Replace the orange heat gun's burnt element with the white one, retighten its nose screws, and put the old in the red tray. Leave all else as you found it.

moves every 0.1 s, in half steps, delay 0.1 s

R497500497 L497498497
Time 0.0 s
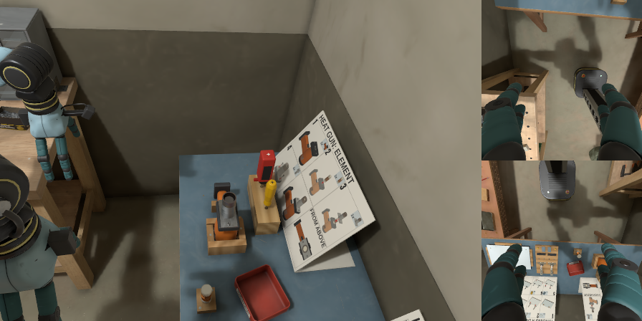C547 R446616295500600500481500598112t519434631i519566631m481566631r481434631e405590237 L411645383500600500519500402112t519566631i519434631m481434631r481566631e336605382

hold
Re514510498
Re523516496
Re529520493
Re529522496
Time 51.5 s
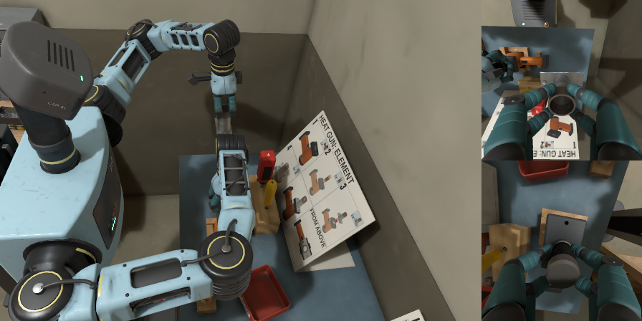C547 R506697390501600495405500469021t519482630i519519630m481505625r481495626e504638316 L500653439508600501486500599014t519515630i519485630m481485630r481515630e439627480

Rt500523489i500465480m500481488r500519487
Rt500522490i500466482m500482489r500518489
R499498499499500499500i500467483m500483490r500517490
R499498499493500498500
R499500499490500498500t500521491
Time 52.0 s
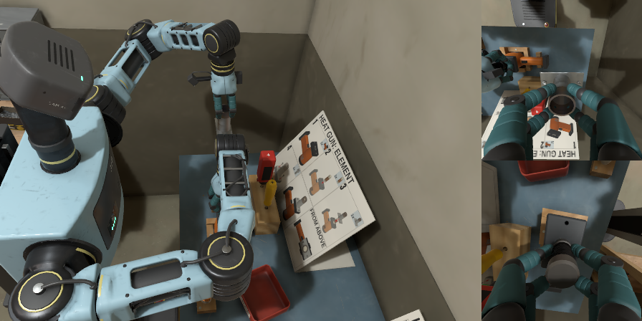C547 R506697390502600495405500469021t519482630i519519630m481505626r481495626e504638316 L500653439508600501486500599014t519515630i519485630m481485630r481515630e439627480

R499500499489500497500
R496500498488500495500i500468484m500484491r500516491
R496500498488500495500
R496500498488500495500
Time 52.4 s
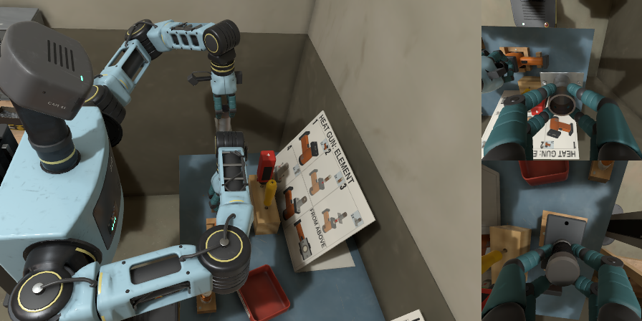C547 R506698390503599489405499469021t519482630i519519630m481505626r481495626e503637319 L500653439508600501486500599014t519515630i519485630m481485630r481515630e439627480

R497500500488500495500t500520492
R497500500488500495500
R497500500488498495500
R497500497488498495500
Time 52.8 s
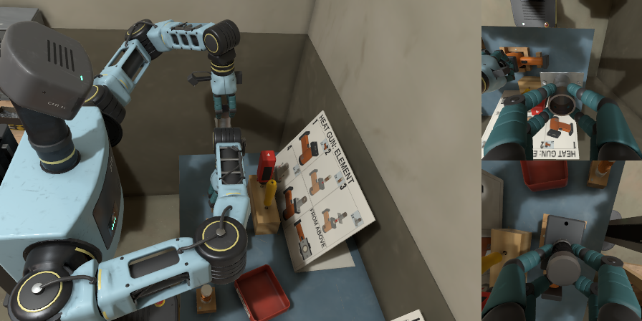C547 R506698390505598482405500469021t519482630i519519630m481505626r481495626e501637323 L500653439508600501486500599014t519515630i519485630m481485630r481515630e439627480

R499500499488500495500
R497500497488500495500i500469485m500485492r500515492
hold
hold
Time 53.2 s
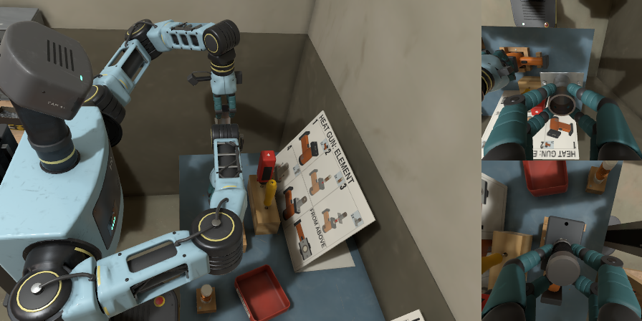C547 R506697390508597475405500469021t518482630i519519630m481506626r481495626e499636327 L500653439508600501486500599014t519515630i519485630m481485630r481515630e439627480

hold
hold
R499494496500500500500
R499486496t500519492i500470485m500486492r500514492
R499476496
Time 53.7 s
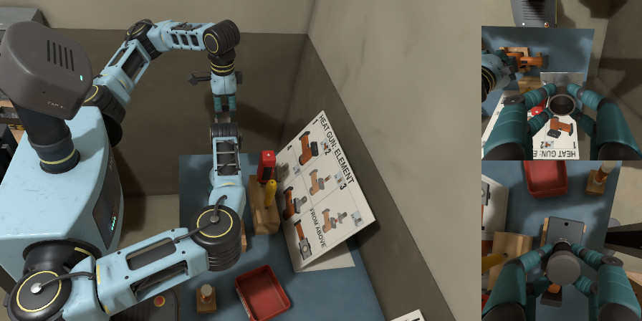C547 R506697390508596474405500469021t518482630i519519630m481506626r481495626e499636327 L500653439508600501486500599014t519515630i519485630m481485630r481515630e439627480

R497466494
R504456486506504500500t500519493
R513452472514508501500
R531464445531516502500
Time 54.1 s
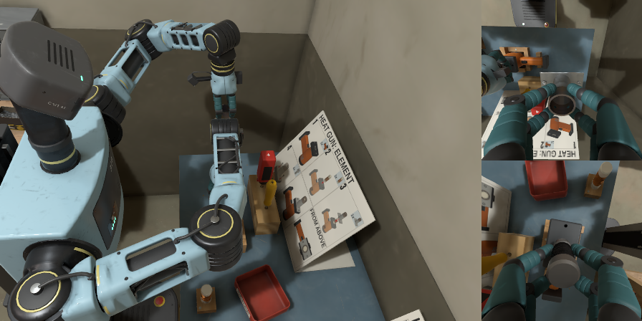C547 R506693389508596475405500469021t518482630i519519630m481506626r481495626e500634327 L500653439508600501486500599014t519515630i519485630m481485630r481515630e439627480

R547484417547526501500e542502344
R559500393559532503500t500518493i500471486m500487493r500513493e533516298
R564508380565538503500e510532278
R567510375568538504500
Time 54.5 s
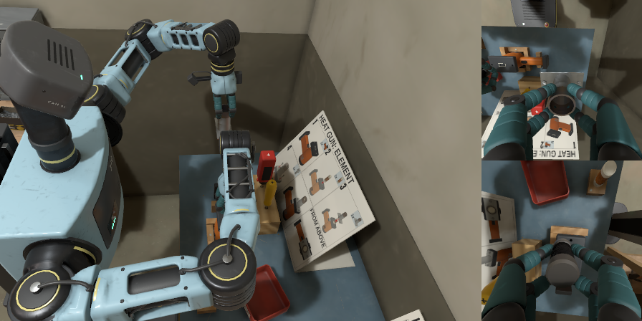C547 R512689380506600495402505481021t518482630i519519630m481506626r481495626e506633305 L500653439508600501486500599014t519515630i519485630m481485630r481515630e439627480

R567512375568540504500
R567514375569538502500t500517493i500472487m500488494r500512493
R566524379568538504500
R560548390561534502500
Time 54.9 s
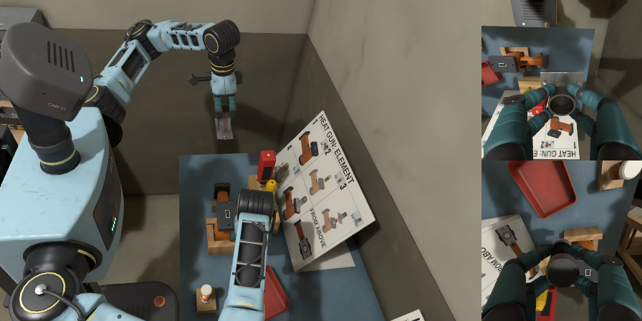C547 R524691361508594532400506505021t518482630i519519630m481506626r481495626e500642269 L500653439508600501486500599014t519515630i519485630m481485630r481515630e439627480

R550570406551530503500
R533584435535520500500
R518582463
R507566483507506499500e486516491
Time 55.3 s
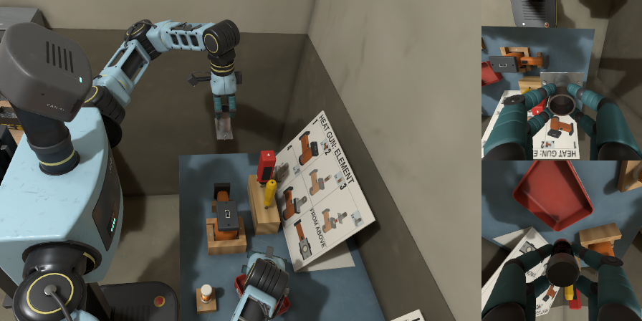C547 R532700346514581557403501522021t518482630i519519630m481506626r481495626e485650249 L500653438508600501486500599014t519515630i519485630m481485630r481515630e439627480

R502548493
R499528499
R497516500
R497510500
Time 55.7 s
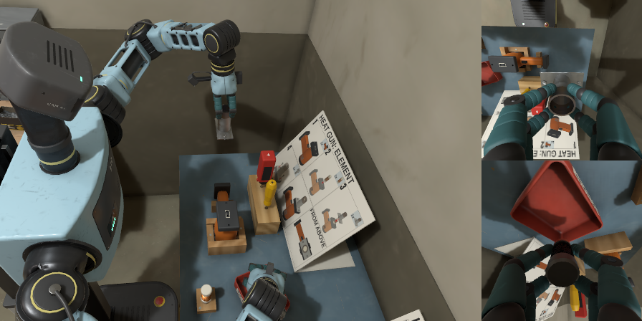C547 R534709344516579560403500525021t518482630i519519630m481506626r481495626e483653248 L500653439508600501486500599014t519515630i519485630m481485630r481515630e439627480

hold
hold
hold
hold
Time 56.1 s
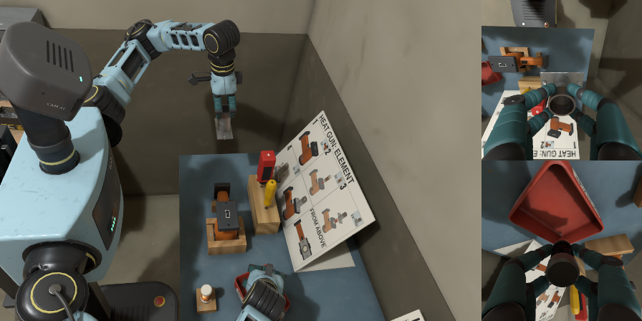C547 R534710344516579560403500525021t518482630i519519630m481506626r481495626e484653248 L500653439508600501486500599014t519515630i519485630m481485630r481515630e439627480

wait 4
R497516500
R497536500
R497554500
R497560500
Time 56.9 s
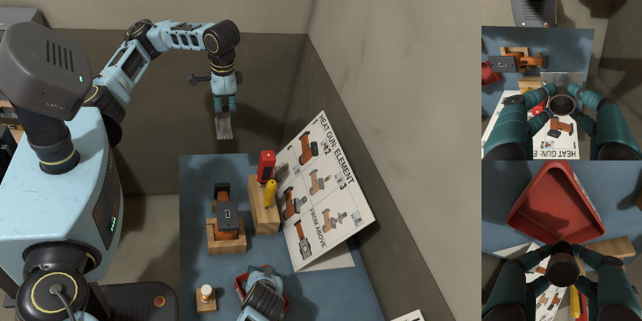C547 R534714344516579559403500525021t518482630i519519630m481506626r481495626e484654249 L500653439508600501486500599014t519515630i519485630m481485630r481515630e439627480

R496556498
R496550498t500513495i499478491m500491495r500509495
R497532497500500500500t500504499i500492498m500497499r500503499
Rt500499500i500501500m500501500r500499500
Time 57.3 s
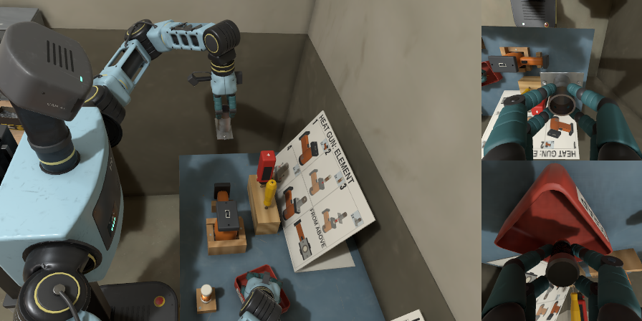C547 R533723344515579560403500525022t518482630i519519630m481506626r481495626e484658250 L500653439508600501486500599014t519515630i519485630m481485630r481515630e439627480

Rt500497500i500503500m500503500r500497500
Rt500495500i500505500m500505500r500495500
Rt500493500i500507500m500513503r500487503
Rt500495500i500505500m500514503r500485503
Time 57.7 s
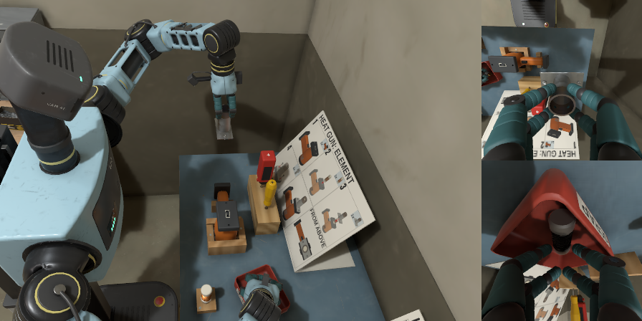C547 R533724344515579560403500525032t518476631i519524631m481511627r481489627e484658250 L500653439508600501486500599014t519515630i519485630m481485630r481515630e439627480

Rt500498500i500501500m500513503r500487503
Rm500509502r500491502
Ri500499500
Rr500497501
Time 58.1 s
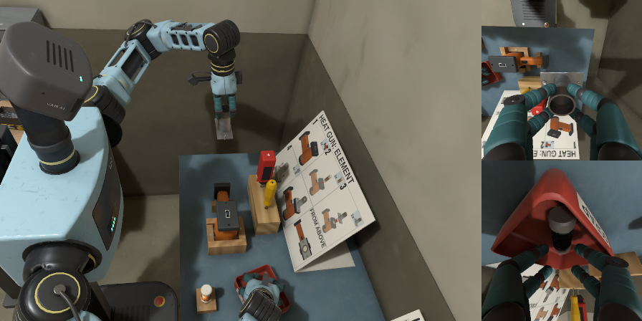C547 R533724344515579560403500525036t518474631i519526631m481524630r481477630e484658250 L500653439508600501486500599014t519515630i519485630m481485630r481515630e439627480

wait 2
R497476500497500500500r500499500
R499448501491500502500t500496500i500504500m500505500r500495500
R497416503474500507500
R493398504458504513500
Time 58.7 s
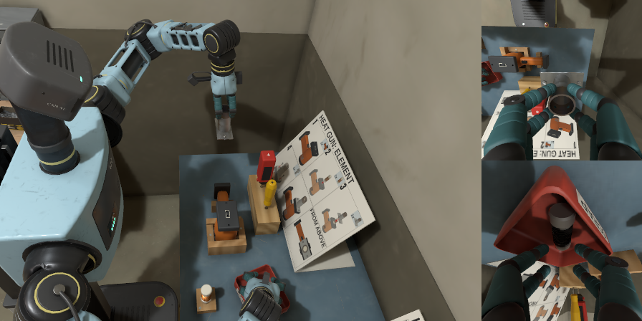C547 R533721344515580558403500525037t518474631i519526631m481526631r481474631e484657250 L500653439508600501486500599014t519515630i519485630m481485630r481515630e439627480

R479402500449514519500e553442544
R463418495451528520500
R442444490458546522500
R427464485468558521500
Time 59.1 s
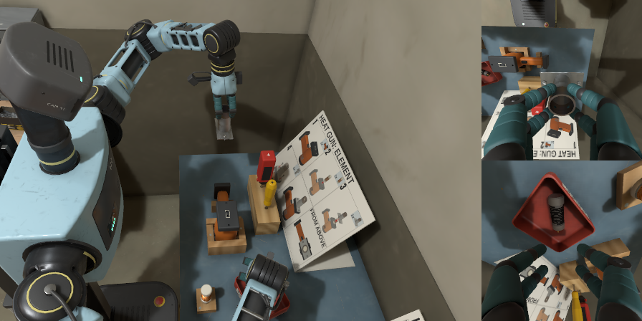C547 R531707344510592538405498531043t518470631i519530631m481530631r481470631e491649255 L500653439508600501486500599014t519515630i519485630m481485630r481515630e439627480

R416480481472566520500
R412488480476568519500
R410490481478570520500
R412490483478570520500
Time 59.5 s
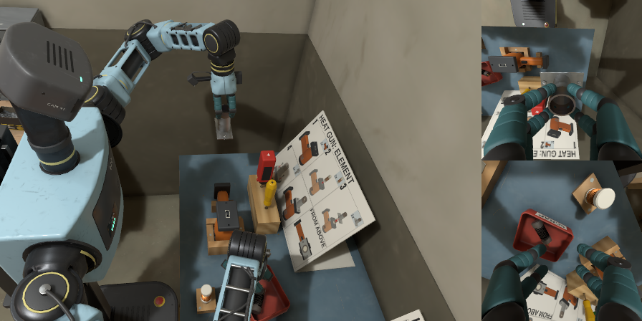C547 R519702341510598519421496561043t518470631i519530631m481530631r481470631e493646257 L500653439508600501486500599014t519515630i519485630m481485630r481515630e439627480

R417492483479564519500e513490518
R427498485481558517500
R443512487485544513500
R457522491490532509500
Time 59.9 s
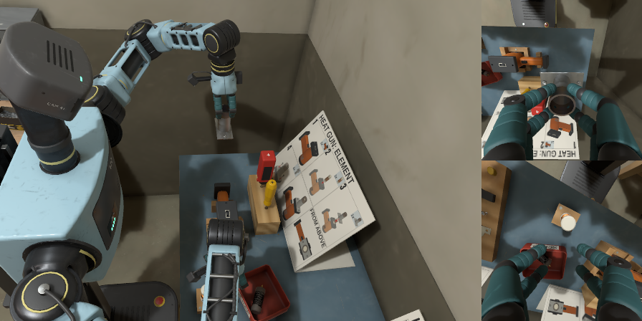C547 R505701338503600504451498587043t518470631i519530631m481530631r481470631e495644260 L500653439508600501486500599014t519515630i519485630m481485630r481515630e439627480

R475528493493518507500
R485524495
R493518498499504501500
R496510498
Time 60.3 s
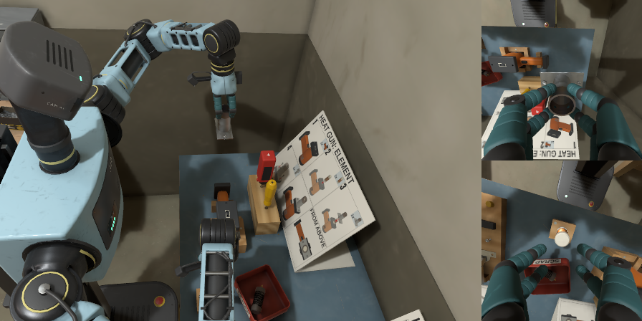C547 R501705337500600500461500592043t518470631i519530631m481530631r481470631e496646261 L500653439508600501486500599014t519515630i519485630m481485630r481515630e439627480

R497506500
hold
R499502499
hold
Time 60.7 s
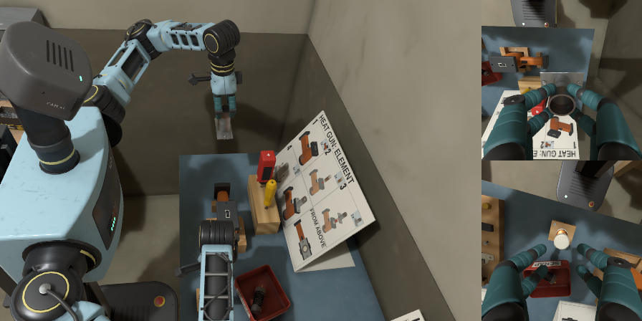C547 R500706338500600500462500592043t518470631i519530631m481530631r481470631e496647261 L500653439508600501486500599014t519515630i519485630m481485630r481515630e439627480

hold
hold
R499516499t500502500i500497500m500497500r500503500
R499532499t500507499i500489498m500489498r500512498
R499542499t500503500i500496500m500496500r500505500
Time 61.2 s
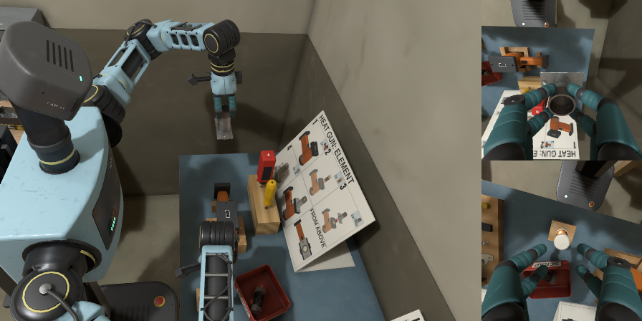C547 R500707338500600500462500592041t518471631i519529631m481529631r481471631e496647261 L500653439508600501486500599014t519515630i519485630m481485630r481515630e439627480

R499540499t500509498i500487497m500487497r500513497
R499528499t500498501i500504501m500504501r500496501
hold
Rm500507502
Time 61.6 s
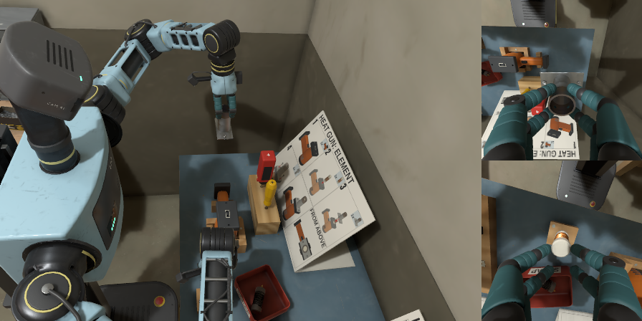C547 R501713338500600500462500592029t518476630i519522630m481522630r481479630e495650262 L500653439508600501486500599014t519515630i519485630m481485630r481515630e439627480

Rt500505501i500495501m500495501r500504501
Rt500507500i500494500m500494500r500505500
Rt500508498i500489497m500489497r500512497
Rt500505500i500496500m500496500r500505500
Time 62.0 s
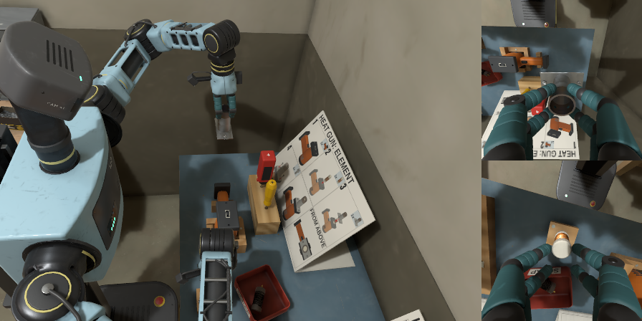C547 R501714338500600500462500592025t518479631i519521631m481520631r481480631e495650262 L500653439508600501486500599014t519515630i519485630m481485630r481515630e439627480

Rt500501500i500501500m500496500r500504500
Rt500499500r500502501
Rt500505498i500493498m500496499r500505498
Rt500515495i500478492m500482493r500519492
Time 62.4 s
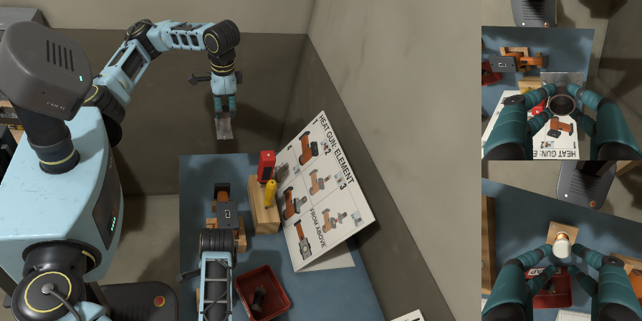C547 R501714338500600500462500592027t518479631i519522631m481517630r481484631e495650262 L500653439508600501486500599014t519515630i519485630m481485630r481515630e439627480

Rt500523490i500466483m500471484r500530483
Rt500524488i500464480m500471482r500529482
Rt500523489i500465481m500479487r500520487
Rt500521491i500467483m500482489r500517490
